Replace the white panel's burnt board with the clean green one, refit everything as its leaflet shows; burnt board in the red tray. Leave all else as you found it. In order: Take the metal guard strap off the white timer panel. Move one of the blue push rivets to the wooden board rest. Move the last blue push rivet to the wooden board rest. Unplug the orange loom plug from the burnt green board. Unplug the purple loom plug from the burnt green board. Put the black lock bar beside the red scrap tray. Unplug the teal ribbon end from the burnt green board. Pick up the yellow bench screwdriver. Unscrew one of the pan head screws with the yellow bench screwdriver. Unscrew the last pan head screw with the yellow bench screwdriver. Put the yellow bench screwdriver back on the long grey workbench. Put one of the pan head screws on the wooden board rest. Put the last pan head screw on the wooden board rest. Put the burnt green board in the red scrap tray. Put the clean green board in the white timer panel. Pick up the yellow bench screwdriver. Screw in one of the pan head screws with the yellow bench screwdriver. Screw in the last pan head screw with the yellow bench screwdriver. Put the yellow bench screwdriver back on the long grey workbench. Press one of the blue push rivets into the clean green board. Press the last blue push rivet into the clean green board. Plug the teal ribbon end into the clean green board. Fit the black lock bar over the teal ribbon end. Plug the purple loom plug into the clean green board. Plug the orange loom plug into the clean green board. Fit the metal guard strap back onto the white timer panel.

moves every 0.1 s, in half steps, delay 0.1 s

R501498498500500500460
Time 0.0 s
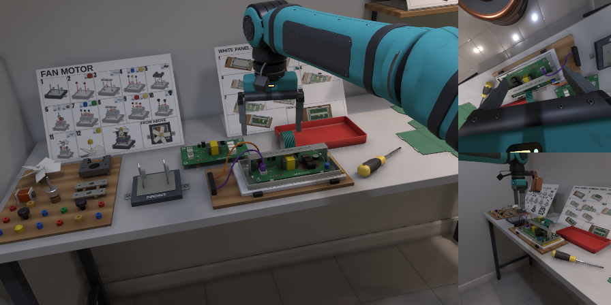C530 R517596437500600500400500505110

R509498508500512500460
R519498522500532500460
R530498539500554500462
R538498551500570500500
R541502555500578500500
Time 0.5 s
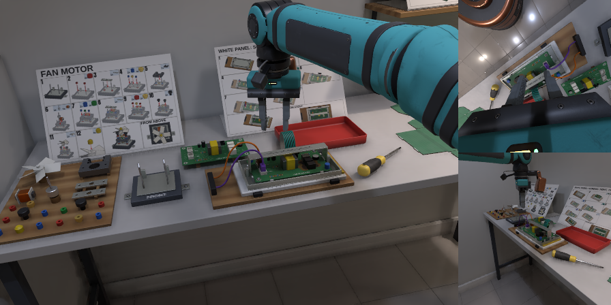C530 R520596442500600500403500526038

R541508553500580500500
R534516546502580499500
R530524539502580499500
R524536531502580499500
R519544523500582500500
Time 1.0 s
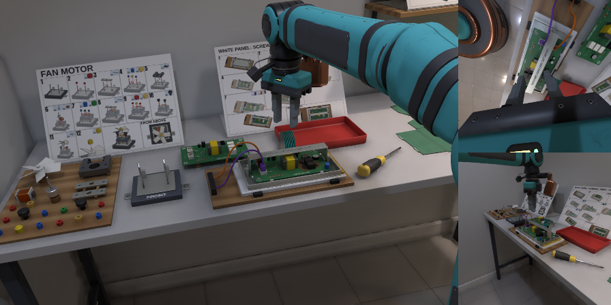C530 R527600452500600500435500576038

R515548516500578500500
R509550510500570500500
R505540503500550500500
R502522499500528500500
hold
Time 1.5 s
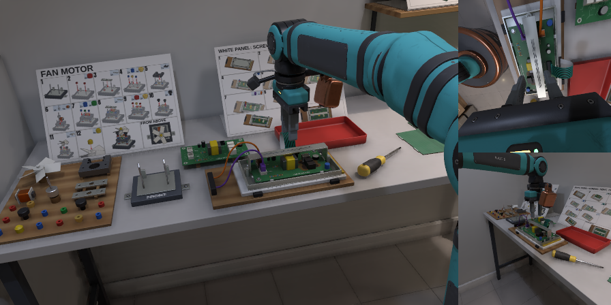C530 R529610455499600500479500598038

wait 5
R501496498
hold
hold
hold
R500516500
R499536504500502500500
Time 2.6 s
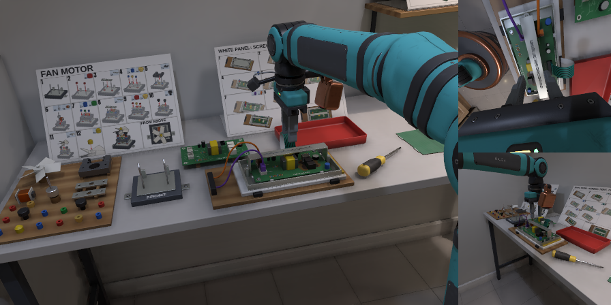C530 R529610455500600500482500598038

R498552507
R498556507
R499548502
R500536500502500499500
R501520498
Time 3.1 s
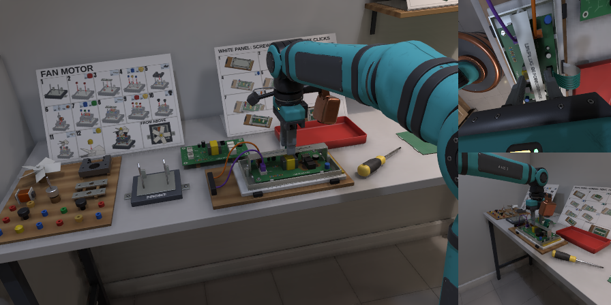C530 R529621457500600500482500598038

hold
hold
R501498498
hold
hold
R501498498500500500462
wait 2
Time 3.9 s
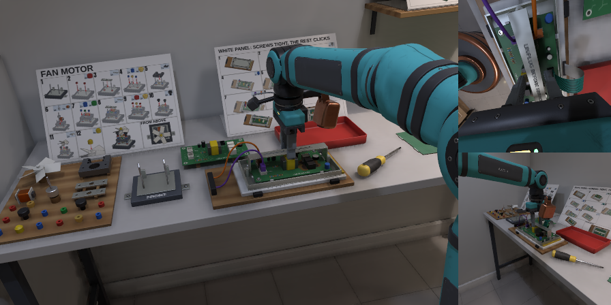C530 R529623457500600500482500598038

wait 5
R501492496
R501482496
R501458496
R501428496
R502408499
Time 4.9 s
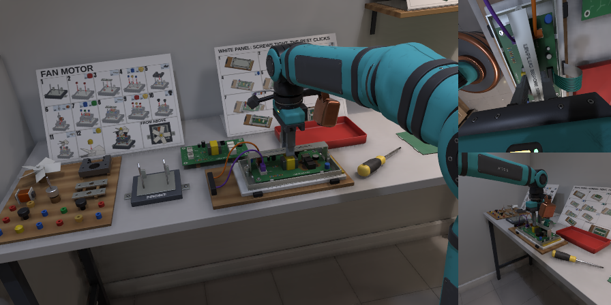C530 R529621457500600500482500598025

R504396499500502500500
R525406514
R558436535500506500500
R584470567498508501500
R593490596500508500500
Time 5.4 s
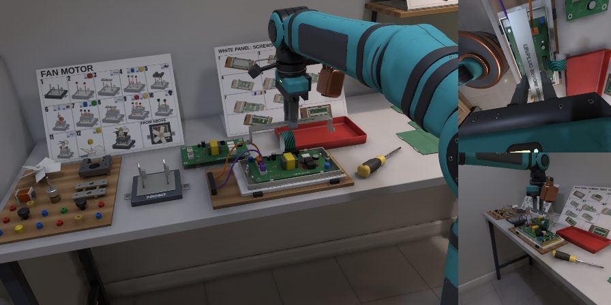C530 R532602459500600501484500599025

R589506611499508498500
R582524616501510498500
R566552597502510499500
R546578566502510499500
R524590532
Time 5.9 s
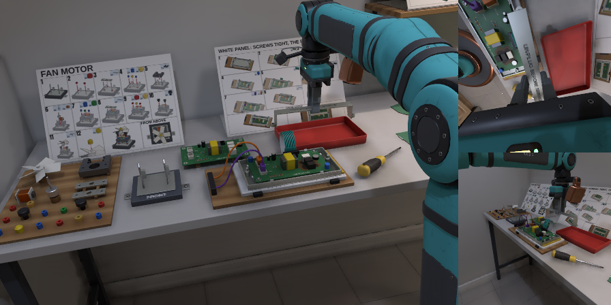C530 R550605481500600500491500600025

R510586512
R503578503
R500572500
R501570498
R501568498
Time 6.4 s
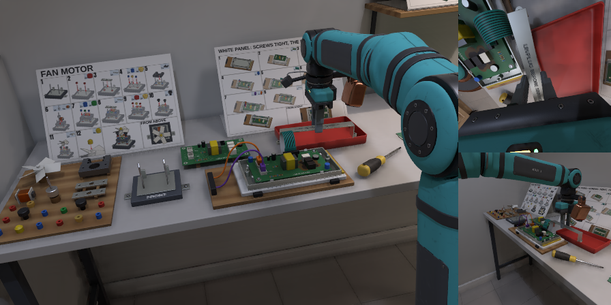C530 R553623486500600500493500600025

R501554498
R499532498
hold
hold
hold
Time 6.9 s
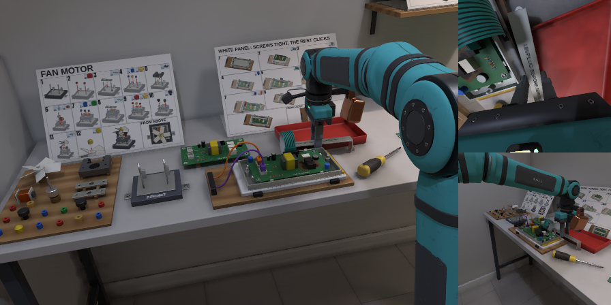C530 R553634486500600500493500600025

R501498498500500500510
R501498498500500500507
hold
hold
R501494498
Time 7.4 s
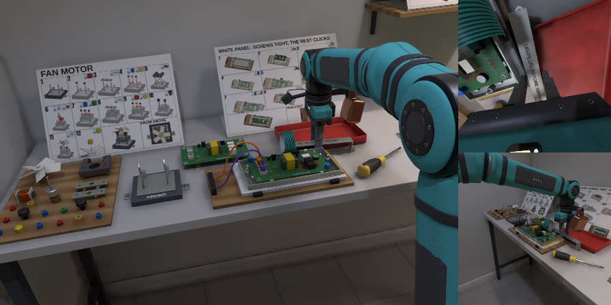C530 R553634486500600500493500600032

R499474498
R500454494
R499440469500496500500
R498438438500492500500
R499454404500490500500
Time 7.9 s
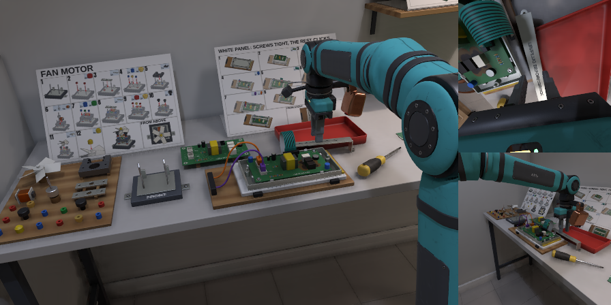C530 R553627483500600500492500600032

R497474384500490500500
R498492373500490500500
R496498374500490500500
R498498388498492501500
R499498411498494501500
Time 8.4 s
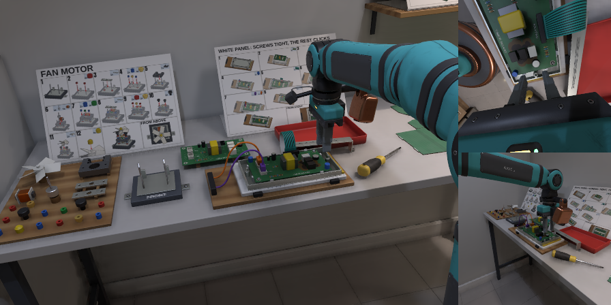C530 R552623459500600501485499599032

R500498444
hold
hold
R499498498
hold
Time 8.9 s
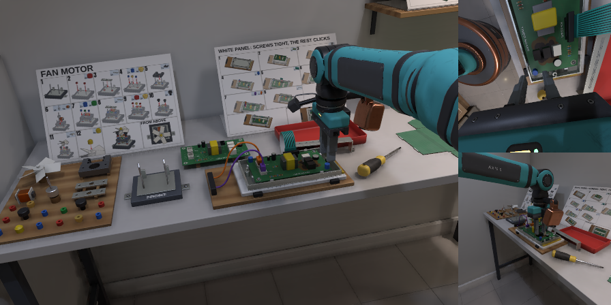C530 R552623450500600500483500599032

hold
R499516498500500500489
R500536500
R500544500
R500538500
R501520498
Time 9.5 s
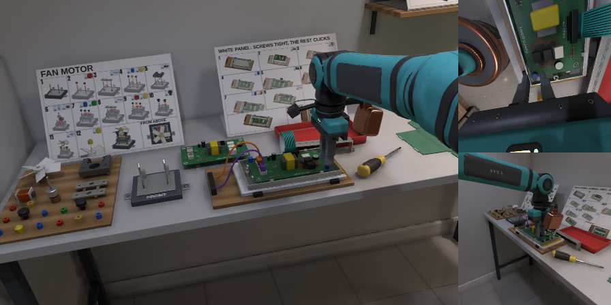C530 R552628450500600500483501599021

R501508498
hold
hold
hold
R499498498500500500479
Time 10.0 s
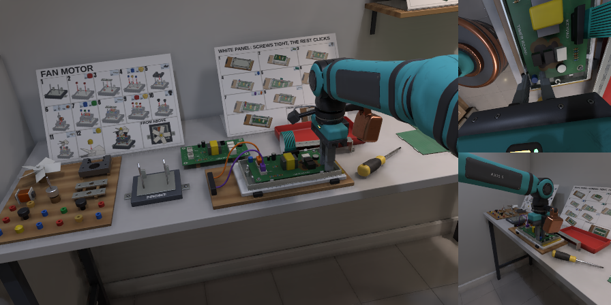C530 R552631450500600500483500599021

hold
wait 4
R499496498
R499488498
R499476498
R499456498
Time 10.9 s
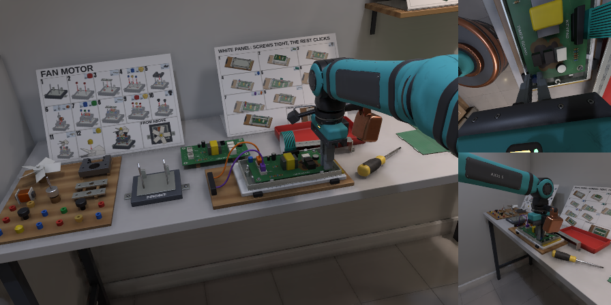C530 R552630450500600499483501599011

R494432502
R477412515
R453406533
R424426552
R401454567
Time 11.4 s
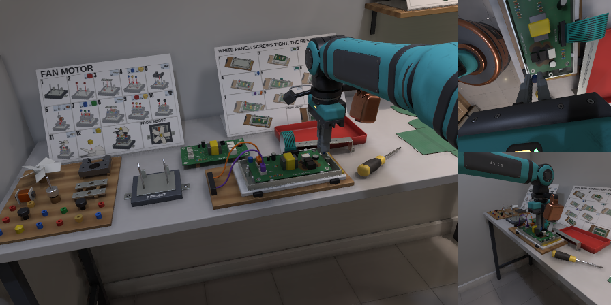C530 R549616452500600500483500599011

R389482575
R383494578501500502500
R381498579
R382500581
R384506580
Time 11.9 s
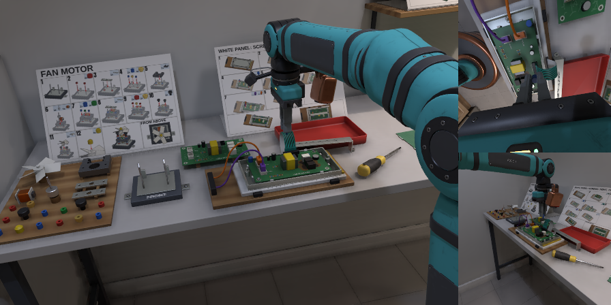C530 R526611468501600499483501599011

R389516577
R406546563
R429572548
R458582527
R483574511
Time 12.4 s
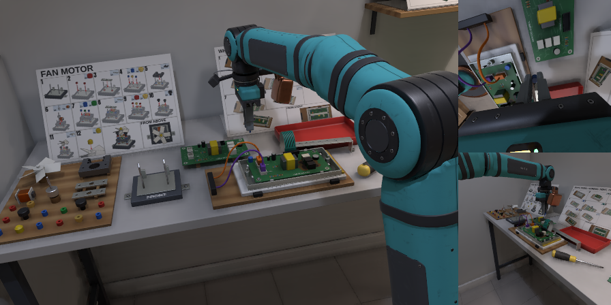C530 R504617483501600499483501599011

R496562501
R501550498
R501532498
hold
hold
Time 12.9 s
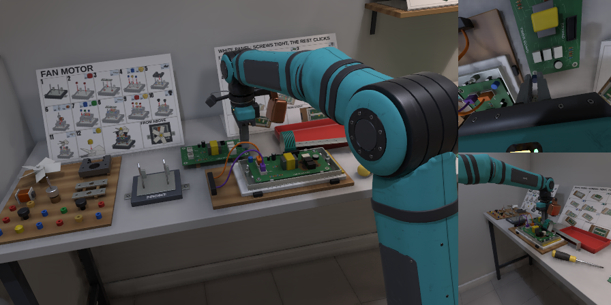C530 R501631485500600500483500599011

hold
R502504499
R504510499
R504512499
R504510499
R501510498
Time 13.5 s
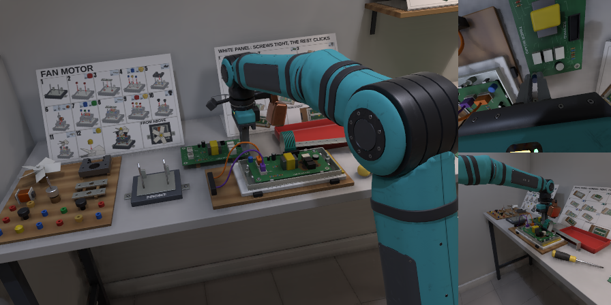C530 R502633485500600500483500599011

R501512498
R501510498
hold
hold
hold
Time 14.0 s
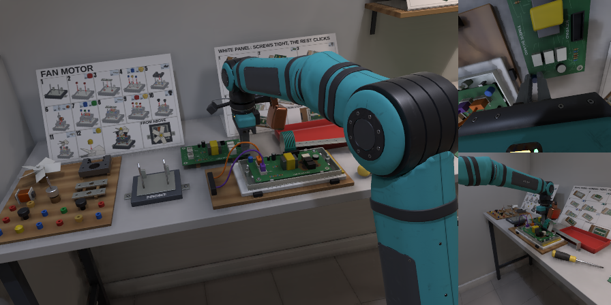C530 R502636485500600500483500599011

R501496498500500500510
hold
hold
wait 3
R502494499502498499500
R502476499502490499500
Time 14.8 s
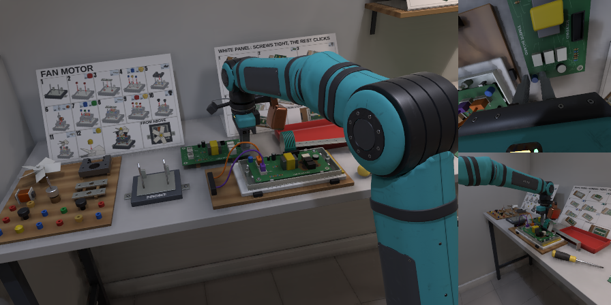C530 R502636485500600500483500599021

R501456498500476500500
R502446493500452500500
R503450491500428500500
R504458484500414500500
R504464480500408500500
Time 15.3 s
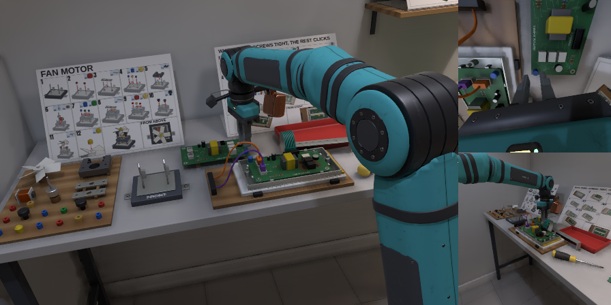C530 R502628484500600500454500589021

R505470474500408500500
R507476467500406500500
R507482460500406500500
R510486455500408500500
R511490451500408500500
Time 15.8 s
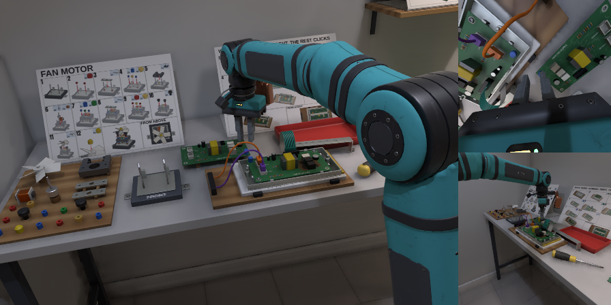C530 R503623478501600500408500538021

R511492447501412502500
R509498439500428500500
R509502437500450500500
R505504453500472500500
hold
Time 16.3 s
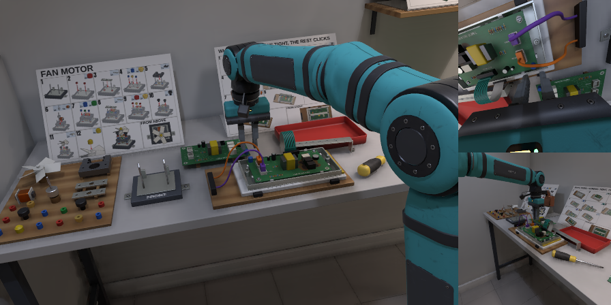C530 R504623466501600501401501485021

hold
R501498498
hold
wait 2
R501516498
R501534498
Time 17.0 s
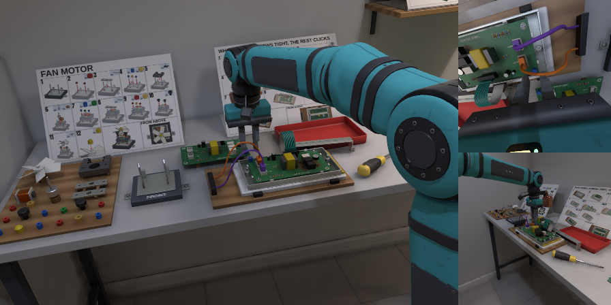C530 R504623464500600500402500482021

R501542498
R504536499
R504522499
hold
R501500498
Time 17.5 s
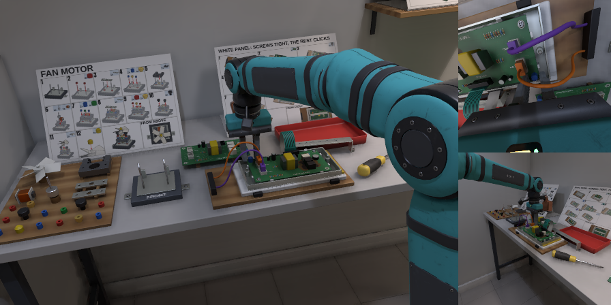C530 R505630464500600500402500482021

hold
hold
R501496498500500500479
hold
hold
hold
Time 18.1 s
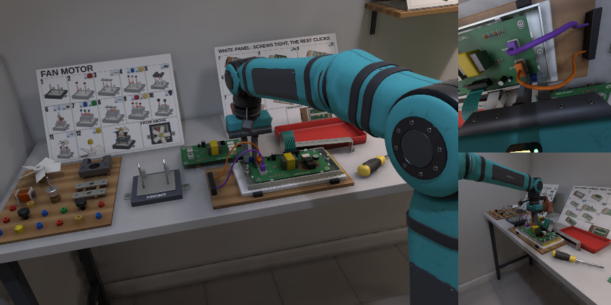C530 R505631464500600500402500482012

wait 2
R502492499
R502482499
R496464501501510502500
R490448507501526502500
R469450522500548500500
R441468540500568500500
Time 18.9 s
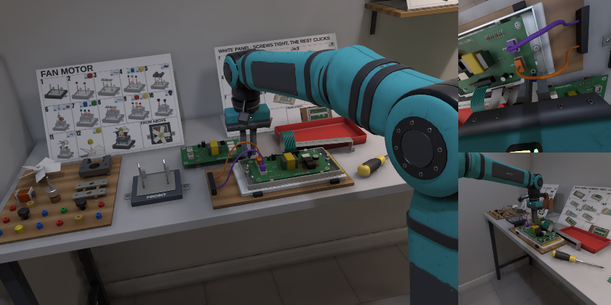C530 R503625465500600501400500491011

R418486555498582501500
R408496563500590500500
R407498565500592500500
R407496565500592500500
R407496565501592502500
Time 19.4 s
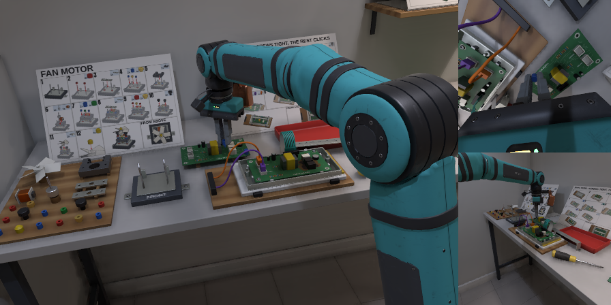C530 R486622478501600500414500551011

R404498564501592502500
R405498566501592502500
R404498564500592500500
R412504561500592500500
R422516554500592500500
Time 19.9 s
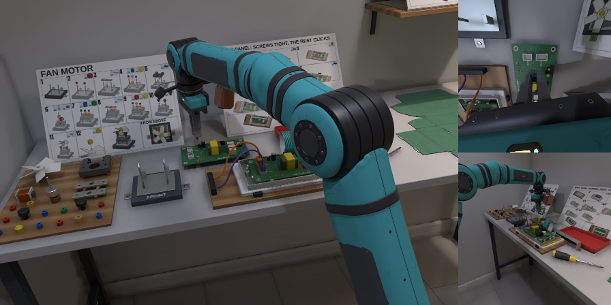C530 R465622492500600500466500594011

R441534540501588502500
R462550526501580502500
R481546512501562502500
R493530504
R498510501500514500500
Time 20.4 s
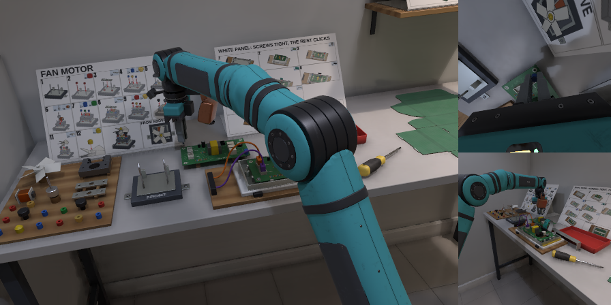C530 R454631499500600500523500597011

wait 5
R503496497
hold
hold
R504502499
R504508499
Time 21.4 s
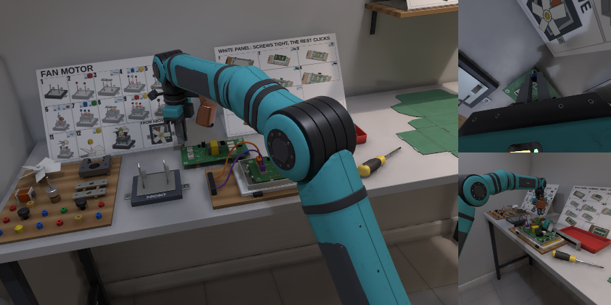C530 R454631499500600500526500597011

R503512497
R503512497
R503512497
R503512497
R501508498
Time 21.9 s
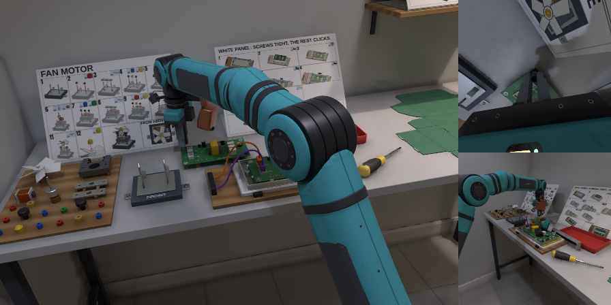C530 R455634499500600500526500597011

R501504498
hold
hold
hold
R502496499500502500518
hold
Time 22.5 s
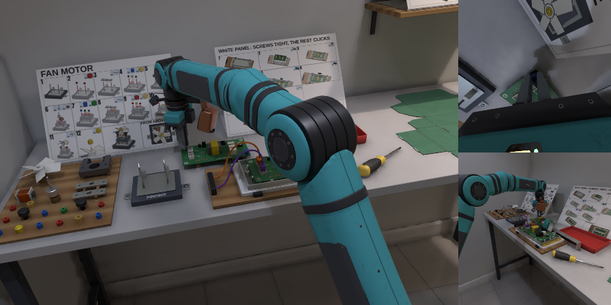C530 R455636499500600500526500597011

hold
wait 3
R501492498
R501466498500498500500
R505436494500494500500
R519400486500486500500
